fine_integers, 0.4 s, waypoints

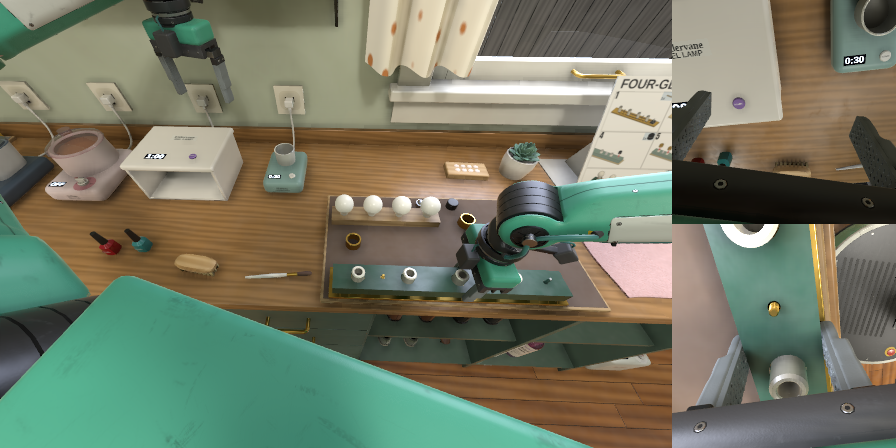R 414 -150 898, 0 0 -100, -96 -28 0, 54. L 555 468 1119, 0 0 -100, 0 -100 0, 110. Base. Camera 126 25 1367, 58 20 -79, 32 -95 0
41381,-15037,89844,25179,-18784,-79,5385,55503,46824,111906,31399,0,-31,11000,0,0,0

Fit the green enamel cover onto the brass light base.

41395,-15020,89881,25086,-18886,-83,7097,55534,46802,111894,31408,1,-21,11000,22,14,4
